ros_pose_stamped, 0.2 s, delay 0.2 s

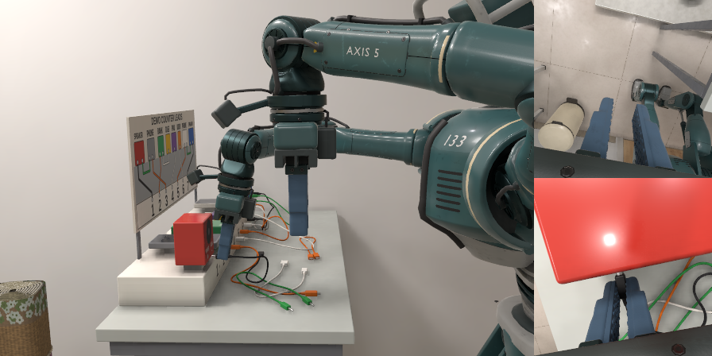R 528 -61 96, 20 0 -98, 0 -100 0, 9. L 364 330 242, 0 0 -100, 0 -100 0, 22. Base. Camera 336 993 392, 10 -99 -14, -100 -9 -3
right_pose: {position: {x: 0.5280, y: -0.0610, z: 0.0958}, orientation: {x: -0.995, y: -0.002, z: -0.099, w: 0.002}}
right_gripper: {position: 0.0089}
left_pose: {position: {x: 0.3643, y: 0.3296, z: 0.2418}, orientation: {x: 1.000, y: 0.001, z: 0.001, w: 0.001}}
left_gripper: {position: 0.0215}
base: {forward: 0.0000, left: 0.0000, turn_left: 0.000}

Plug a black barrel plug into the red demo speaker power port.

right_pose: {position: {x: 0.5299, y: -0.0612, z: 0.0957}, orientation: {x: -0.995, y: -0.001, z: -0.099, w: 0.002}}
right_gripper: {position: 0.0000}
left_pose: {position: {x: 0.3642, y: 0.3296, z: 0.2417}, orientation: {x: 1.000, y: 0.001, z: 0.001, w: 0.001}}
base: {forward: 0.0002, left: 0.0000, turn_left: 0.000}
